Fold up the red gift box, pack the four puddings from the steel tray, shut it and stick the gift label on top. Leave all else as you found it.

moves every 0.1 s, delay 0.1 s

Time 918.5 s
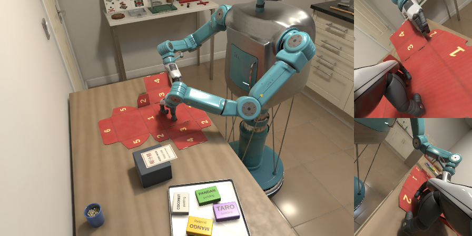C538 R490689550504599488529488405027t516517607i516577608m506543574e515662635 L480694495499600500560501420028t516483607i516423607m506456575e560661462

hold
Li500501501
R499504499
R499510498
R500513498 Lt499501500
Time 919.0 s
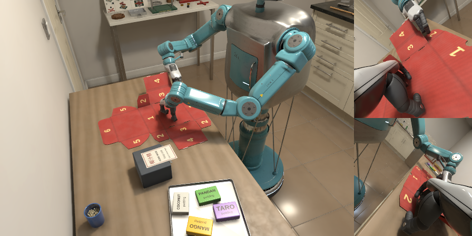C538 R490691549503599488529488405027t516517607i516577608m506543574e515663635 L480694495499600500560501420028t516483607i516423607m506456575e560660462

R501510497
R501506495
R503503492 Li500501502
R503500492t500499500
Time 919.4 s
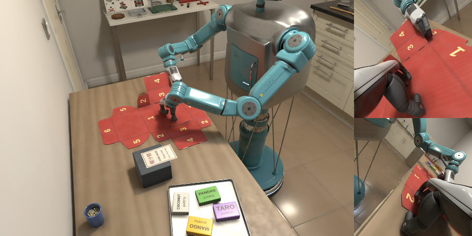C538 R491693549503599488529488405027t516517607i516577608m506543574e516664634 L480694495499600500560501420029t516483607i516423607m506456575e560660462

R502495495
R501489496 Lt499500500
R501483495
R503481492t501501499 Li500500501
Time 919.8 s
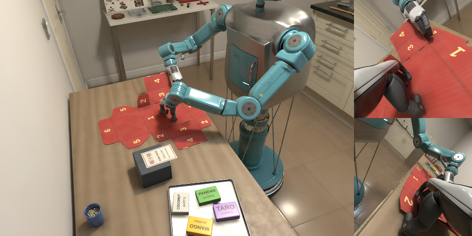C538 R492691547503599489529488405029t516516607i516577608m506543574e515664633 L480693495499600500560501420029t516484607i516424608m506456575e560661462

R504480488 Lt499499500
R501487495t500502499
R495498509t500503499
R491512518t499502499
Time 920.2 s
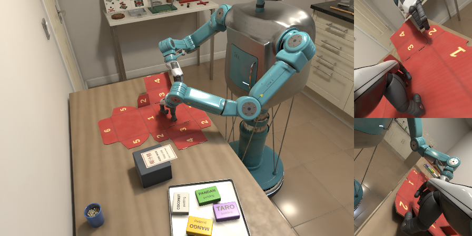C538 R492684544503599488529488405028t517517607i516577608m506543574e511663631 L480694495498600500560501420028t516483607i516423608m506456575e560661462

R492522516t499500500 Li500500501
R496524505
R500519496t500499500
R504510488
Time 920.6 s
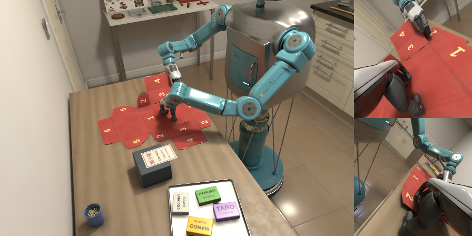C538 R491692549503599488529488405027t516517606i516577608m506543574e515663635 L480694495499600500560501420028t516483607i516423607m506456575e560661461

R507502483
R507492482
R506484485
R506480485 Lt499500500
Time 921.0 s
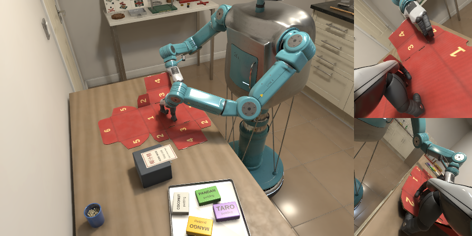C538 R493691543503599488529488405028t516517606i516577608m506543574e514665631 L480694495499600500560501420028t516483607i516423607m506456575e560661462

R507480483
R508485479
R510492476 Li499499501
R511500475 Lt498501501
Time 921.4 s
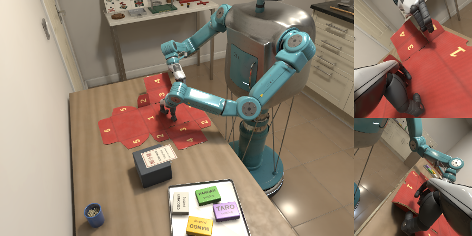C538 R496683536503599488529488405028t516517607i516577608m506543574e510665625 L480694495499600500560501420028t515483606i516423607m506456575e560661461

R510507475
R508512478
R506515483
R505517488
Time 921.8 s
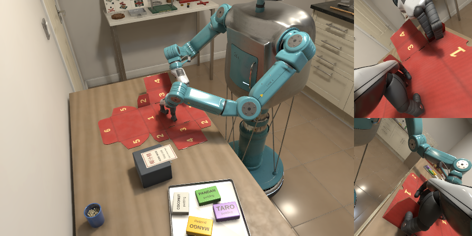C538 R500686526503599488529488405030t516516607i516577608m506544576e509667616 L480694495499600500560501420028t515483607i516423607m506456575e560661462

R503518492t500501500
R501513495
R500509497
R499496499
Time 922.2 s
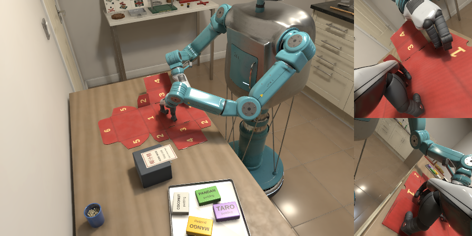C538 R501691523503599489529488405028t516517607i516577608m506543574e511670614 L480694495499600500560501420028t515483607i516423607m506456575e560661462

R499477500
R498461501e487491492
R498454501e485488489
R498464501 Lt498502501
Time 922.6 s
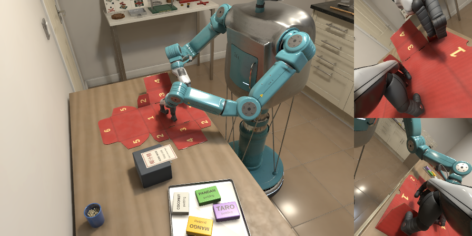C538 R501680523503599488529488405028t516517607i516577608m506543574e508668612 L480694495499600500560501420028t515483607i516423607m506456575e560661461

R498482500
R499496500
Li499498502
L501511499500500499500t497501501
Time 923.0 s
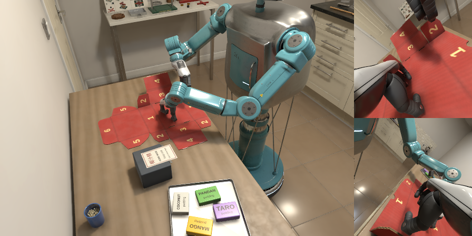C538 R501673523503599488529488405028t516517607i516577608m506543574e505665610 L480694495499600500560501420028t515483607i516424607m506456575e560661462

hold
hold
hold
R485502492502503501500 L500494497
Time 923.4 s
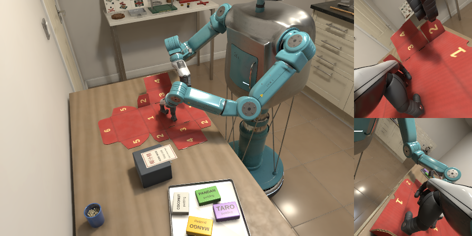C538 R501673523503599488529488405028t516517607i516577608m506543574e505665610 L480694495499600500561501421028t515483607i516424608m506456575e560661462

R472502485505506501500 L500477495
R466501481506508501500 L498462495t501500500i500499500
R468502482506508502500 L499461493t503499499i500501498
R468507481505508502500 L497472479502502501500
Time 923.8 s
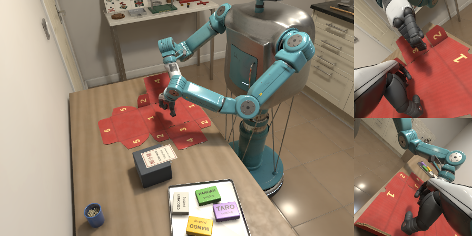C538 R490674518502600495521494402028t516517607i516577608m506543574e501662604 L479683493499600500560500420030t513484608i516422609m506456575e558658460

R468514480504507502500 L496486463503503502500t502500499
R470525478502505501500 L495493454504504503500
R474534480501503501500 L495494453504504503500t501500500
R484537488 L495495454504504503500
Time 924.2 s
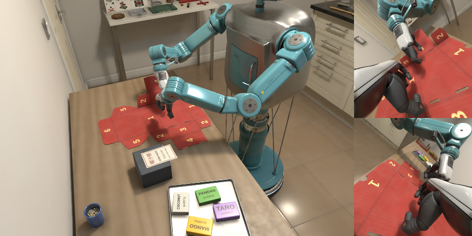C538 R477681511501600500513500401028t516517607i516577608m506543574e498658595 L477677479496600505557506418029t516483607i516423607m506456575e557652455

R494532496 L495499456504503503500
R500524499 L495511463503500502500
R501516500 L495523472501497501500
R500512500 L496532480500495501500
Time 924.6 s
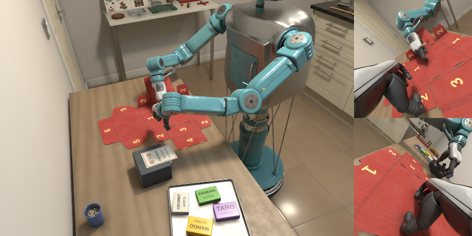C538 R474693509500600500512500401028t516517607i516577608m506543574e501661593 L474679462494599510555512417028t516483607i516423607m506456575e555644451

R500512501 L496534487500495501500
L497524493
L498510497499498500500
hold
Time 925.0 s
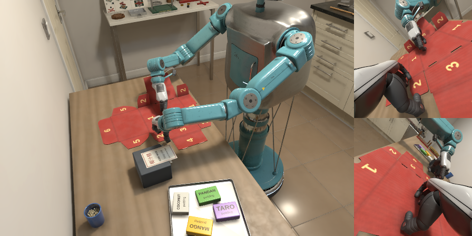C538 R474693509499600500512500401028t516517607i516577607m506543574e501662593 L472689458492599510559513420028t516483607i516423607m506456575e554645452

hold
Ri500501501
hold
L498501499
L497502499
Rt499500500
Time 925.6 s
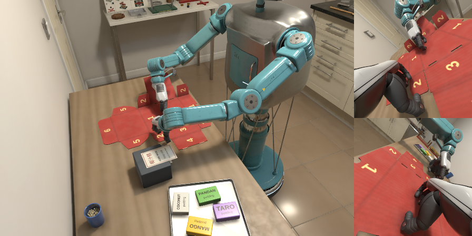C538 R474693509499600500512500401028t516517607i516577607m506543574e501662593 L473689458492599509559512421028t516483607i516423607m506456575e555645452

hold
hold
L500507500501501499500
Rt499499500i499501502 L501513502
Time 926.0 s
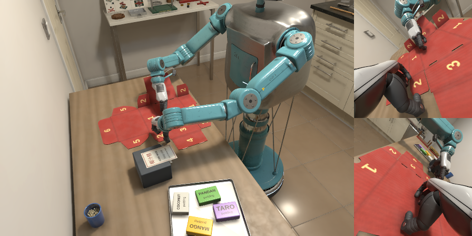C538 R474693509499600500512500401028t516517606i516577607m506543574e501662593 L472690458492599509559512420028t516483607i516423607m506456575e554645452

L500512503
L498508504
L496504505
L496501506
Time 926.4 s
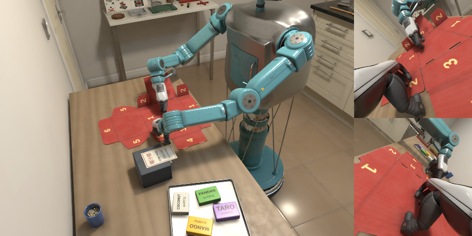C538 R474693508499600499512500401028t516517606i516576607m506543574e501662593 L472693459493599510559513420028t516483607i516423607m506456575e554646453

L497497505
Ri499502502 L497491505
L496485506
Rt499500500 L495481508
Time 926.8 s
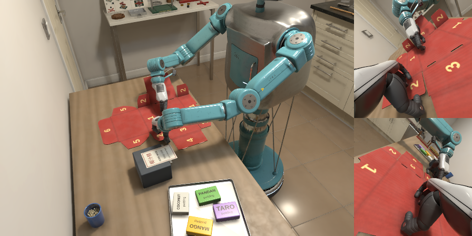C538 R474693508499600500512500401028t516517607i516576607m506543574e501662593 L472692460493599510559512420030t515485608i516423607m506456575e554646453

Ri499503502 L493481511t501497498
L493483512
L499494500t501496498
L506507486t501496498
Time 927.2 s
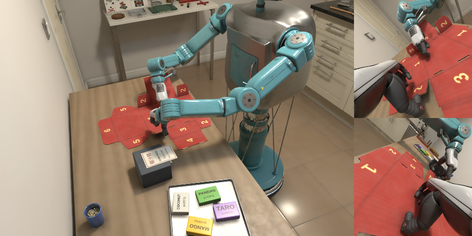C538 R474693508499600499512499401028t516517607i516576607m506543574e501662593 L471683463493599510559512420029t516484607i516423607m506456575e553644453

Ri499503502 L507520482t501498499
L504525488t500501500
R500512501 L499522498t500502501
L495514506
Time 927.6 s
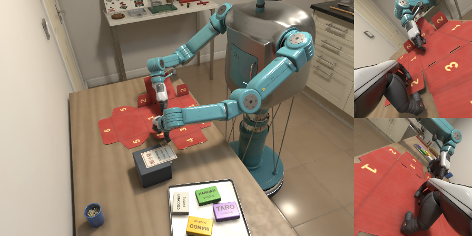C538 R474693509499600499512499401028t516517606i516576607m506543574e501662593 L473691458493599510559513420027t517481606i516423607m506456575e555645452

L492506514
L490499518
Ri499504502 L491488516
L493480512
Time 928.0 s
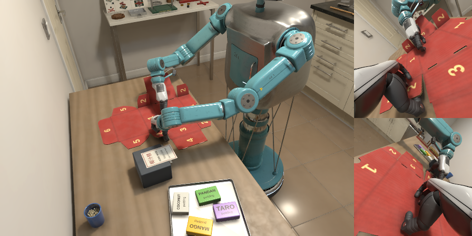C538 R474693509499600499512499401028t516517606i516576607m506543574e501662593 L471692464493599510559512420028t516483607i516423607m506456575e553646455

L493479513
L490482517t499500500
L488489521500497500500
L486496523500494500500
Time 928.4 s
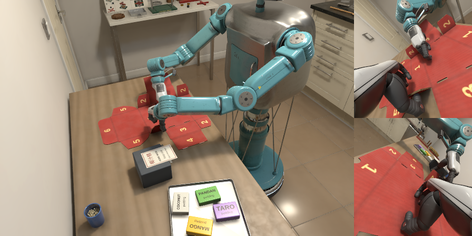C538 R474693509499600499512499401028t516517606i516577607m506543574e501662593 L468683471493599510559512420029t516483607i516423607m506456575e552645456

L486505523500492500500
L487511520500492500500
Rt499499501 L489515517500493500500
L491518512500493499500
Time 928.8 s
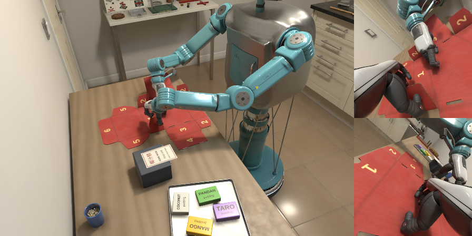C538 R474693509499600499512499401028t516517606i516577607m506543574e501662593 L463685480492599509567512427030t515484607i516423607m506456575e551647461

L493517507501493500500t501500499m500501499
L495514504501492500500t501500499
L496511502500492500500
L497505500500494500500
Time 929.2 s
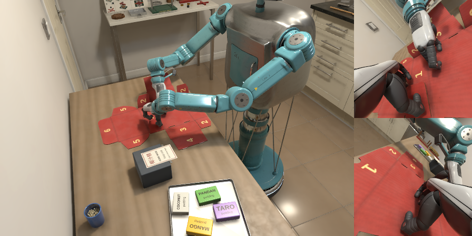C538 R474693509499600499512499401028t516517607i516577607m506543574e501662593 L461691483491599508575512435028t516483606i516423607m506457574e551651464

L499485499500499500500
Ri499505502 L501465497500504500500
L505455493500507500500
L512460486500509500500t500501500e501484481
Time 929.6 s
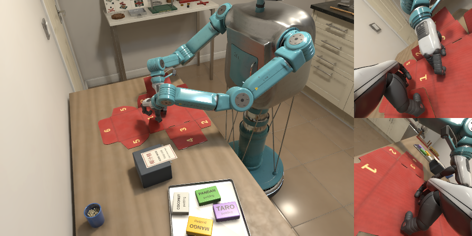C538 R474693509499600499512499401028t516517607i516577607m506543574e501662593 L461684483491599508575512435028t516483606i516423607m506457574e552650463

L522474477500510500500
Rt499499500 L531488468500511499500
L535496465501512499500
Ri499505503 L535498464501512499500
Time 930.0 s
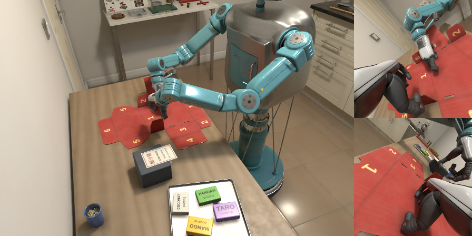C538 R474693509499600499512499401028t516517607i516577607m506543574e501662593 L470672474492599508566512426028t516483607i516423607m506457574e554647454

L536501465501511499500
L537504467500510500500
L539511472500508500500
L539517477500507499500
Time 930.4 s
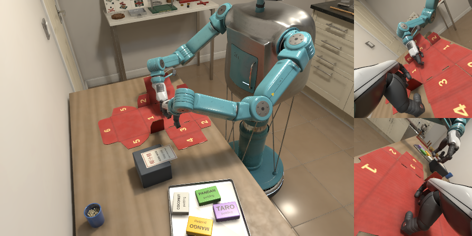C538 R474693509499600499512499401028t516517606i516577607m506543574e501662593 L487672458493599510552512415028t516483607i516423607m506457574e563649444

L539522479500506499500
Rt499498501 L536526481500505499500
L524533487
L511536495
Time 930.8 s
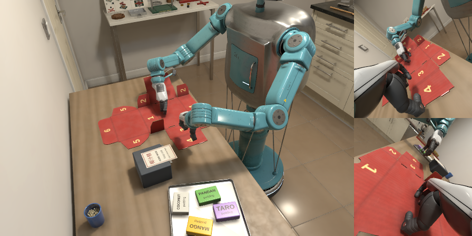C538 R474693509499600499512499401028t516517606i516577607m506543574e501662593 L501680450494599510546512412028t516483607i516423607m506457574e576655438

L502525499
L500510499
Rt499499500 L499502499500501500500
hold
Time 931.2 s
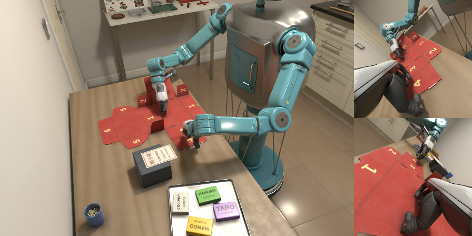C538 R474693508499600499512499401028t516517607i516576608m506543574e501662593 L504689449494599511545512412028t516483607i516423607m506457574e580659439

Ri499506502 L498501500
L498505500
L498511500
L498514501
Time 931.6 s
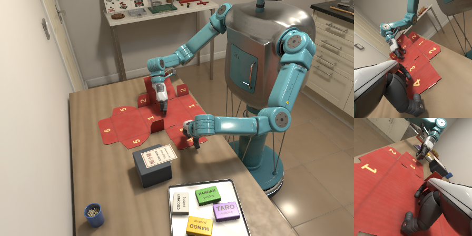C538 R474693508499600499512499401028t516517607i516577607m506543574e501662593 L504690449494599511544512411028t516483607i516423607m506457574e580659439

L497510503
L496505505
L495502507
L496499506
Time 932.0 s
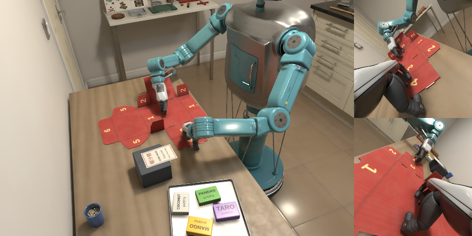C538 R474693509499600499512499401028t516517606i516577607m506543574e501662593 L503693451494599511544512411028t516483607i516423607m506457574e580660440

L497494503
Ri499506503 L497488504t500499500
L496483505t500498499
L495480508t500497499
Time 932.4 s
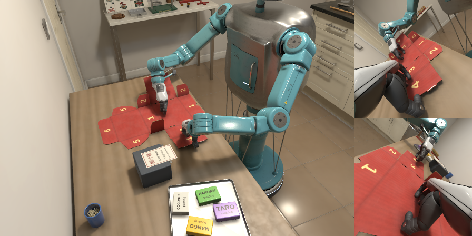C538 R474693508499600499512499401028t516517607i516577607m506543574e501662593 L503690452495599510544512411031t516485608i516423607m506457574e579660440

L494480511
L492482514t500496498
L491484516
Ri499507503 L496492507t500495498
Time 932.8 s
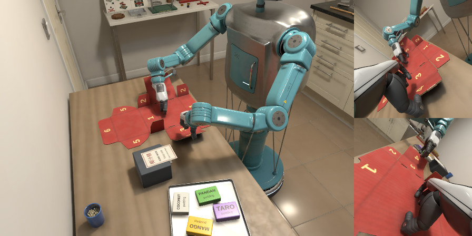C538 R474693508499600499512499401028t516517607i516577607m506543574e501662593 L501681455494599510545511411030t516485607i516423607m506457574e577658440

L505505488
L510518476
L508529477t500501500
L503532489t500503501
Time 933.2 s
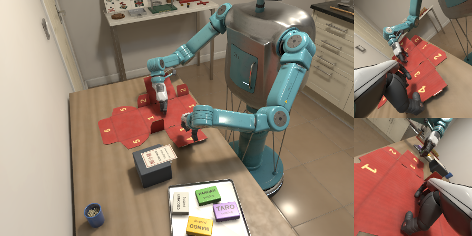C538 R474693509499600499512499401028t516517606i516577607m506543574e501662593 L503683452495599511544512411026t516480606i516423607m506457574e578657439

L498525500
Rt500499501 L494513509
L491502516
L491488516
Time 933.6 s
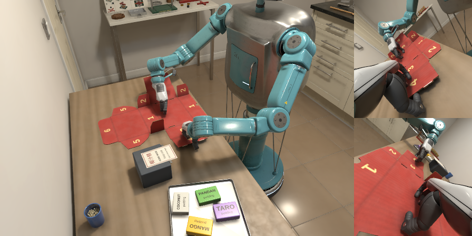C538 R474693509499600499512499401028t516517607i516577608m506543574e501662593 L503693452495599511544512411028t516483607i516423607m506457574e579660440

L493475513
L493467512
L491465516
L489466520
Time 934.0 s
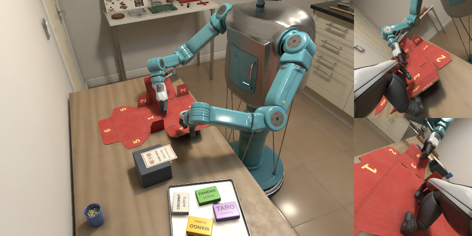C538 R474693509499600499512499401028t516517607i516577608m506543574e501662593 L500682458494599510544512411029t516483607i516423607m506457574e577659441

L487468524
Ri498506502 L485473529t500499500
Rt499499500 L484477532
L483483534
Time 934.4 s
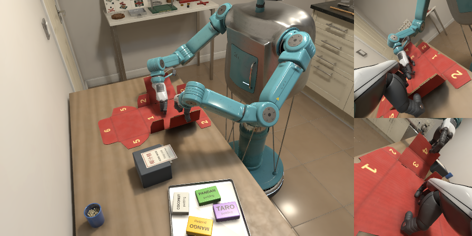C538 R474693509499600499512499401028t516517607i516577607m506543574e501662593 L496669470495599510544512411029t516483607i516423607m506457574e570655443

L483490534
L483495532
L484499530
L494493521t500500499e495494500
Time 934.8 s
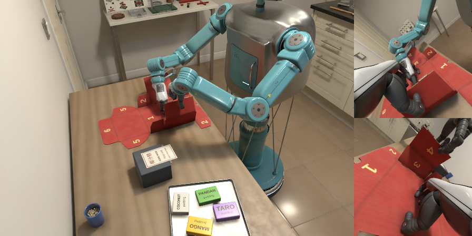C538 R474693509499600499512499401028t516517606i516577607m506543574e501662593 L490665484495599510544512411028t516483607i516423607m506457574e562653449

L512477507501499500500e505491486
L531475495501498500500
L544490491501496500500
Rt500498501i499505503 L550507491500495499500
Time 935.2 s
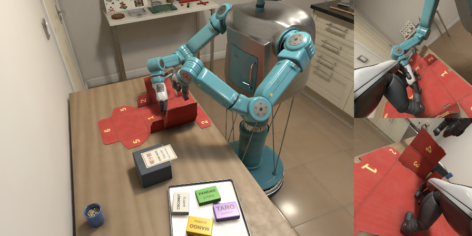C538 R474693509499600499512499401028t516517606i516577607m506543574e501662593 L495657487494599511546512412028t516482606i516423607m506457574e563651446

L552514490500496499500t500501500
L543522489
L527534489
L513543490501502499500
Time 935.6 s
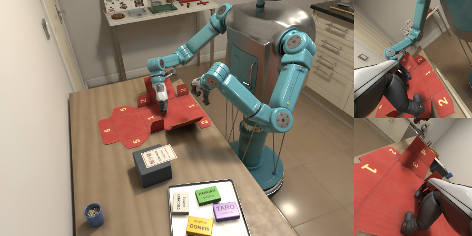C538 R474693508499600499512499401028t516517607i516577608m506543574e501662593 L517664482493599510550512414028t516483606i516423607m506457574e582659439

L505546490500503499500
L502547490500504499500
Rt499499500 L502547491500504500500
L501537493500503500500
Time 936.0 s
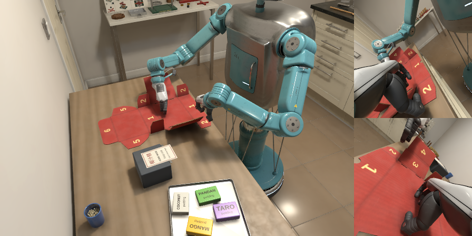C538 R474693508499600499512499401028t516517607i516577608m506543574e501662593 L519682478495599511547512412028t516483607i516423607m506457574e593666439

L500520496
hold
hold
hold
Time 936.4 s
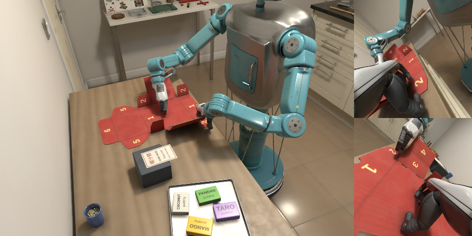C538 R474693508499600499512499401028t516517607i516577608m506543574e501662593 L520690477495599511545512411028t516483607i516423607m506457574e596668440

L499507500
L498513501
L498513502
L497507504
L496503506
